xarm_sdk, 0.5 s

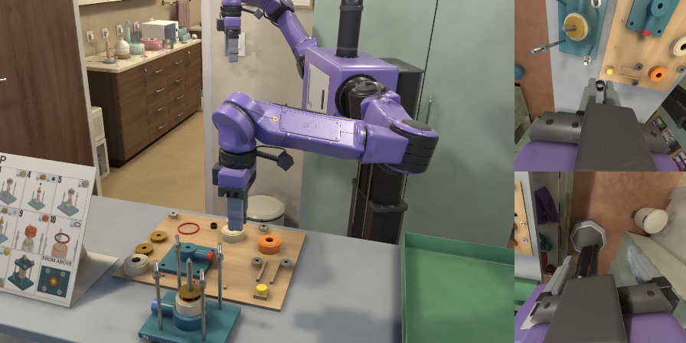R 359 -225 399, 0 0 -100, 0 -100 0, 94. L 440 523 217, 0 -1 -100, -40 -92 1, 18. Base. Camera 552 1303 676, -17 -90 -41, -98 18 3
right.set_servo_cartesian([359.1, -224.8, 399.1, -180.0, -0.1, 0.0])
right.set_gripper_position(850)
left.set_servo_cartesian([440.2, 523.3, 216.5, 179.6, -0.1, -23.7])
left.set_gripper_position(160)
base.move(0.0, 0.0, 0.0)

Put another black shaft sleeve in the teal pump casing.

right.set_servo_cartesian([359.9, -224.7, 398.8, -180.0, 0.0, 0.0])
left.set_servo_cartesian([532.4, 559.7, 209.4, 180.1, -0.2, -23.7])
left.set_gripper_position(105)
